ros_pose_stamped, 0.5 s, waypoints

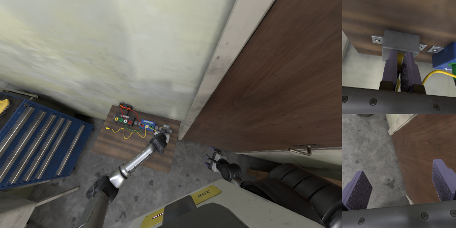R 116 -250 83, 48 9 -87, 72 -61 33, 94. L 370 -30 54, 42 -30 -86, 57 82 0, 10. Base. Camera 211 -20 856, 32 -12 -94, -36 -93 0
right_pose: {position: {x: 0.1165, y: -0.2497, z: 0.0829}, orientation: {x: 0.864, y: 0.438, z: 0.241, w: 0.068}}
right_gripper: {position: 0.0940}
left_pose: {position: {x: 0.3701, y: -0.0304, z: 0.0544}, orientation: {x: 0.287, y: 0.920, z: -0.081, w: 0.255}}
left_gripper: {position: 0.0097}
base: {forward: 0.0000, left: 0.0000, turn_left: 0.000}

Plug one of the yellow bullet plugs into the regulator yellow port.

right_pose: {position: {x: 0.1156, y: -0.2495, z: 0.0829}, orientation: {x: 0.864, y: 0.438, z: 0.241, w: 0.068}}
left_pose: {position: {x: 0.3663, y: -0.0269, z: 0.0425}, orientation: {x: 0.288, y: 0.922, z: -0.077, w: 0.247}}
left_gripper: {position: 0.0000}
base: {forward: -0.0001, left: 0.0000, turn_left: 0.000}
